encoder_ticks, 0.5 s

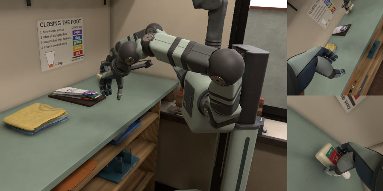R joints 145 31 -25 81 21 -12 6, 498 -623 841, 3 -8 -100, 51 -86 8, 53, tips 13 6 104, 18 72 106, 3 72 105, -10 72 102. L joints 160 44 48 110 37 -39 -56, 443 136 998, -2 -7 -100, -62 78 -5, 40, tips 13 -13 104, 18 -66 105, 3 -65 105, -11 -66 102. Torso joints 535. Base. Camera 445 1027 1331, -11 -93 -35, -99 10 4
3703,2397,1768,2972,2290,1909,2111,53,13,6,104,18,72,106,3,72,105,-10,72,102,3871,2553,2592,3295,2471,1605,1407,40,13,-13,104,18,-66,105,3,-65,105,-11,-66,102,535,0,0,2048

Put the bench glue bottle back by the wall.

3669,2533,1730,2771,2061,1798,1864,39,13,23,103,18,63,105,3,68,105,-10,70,102,3871,2553,2591,3295,2471,1605,1407,39,13,-13,104,18,-65,105,4,-65,105,-11,-66,102,535,0,0,2048
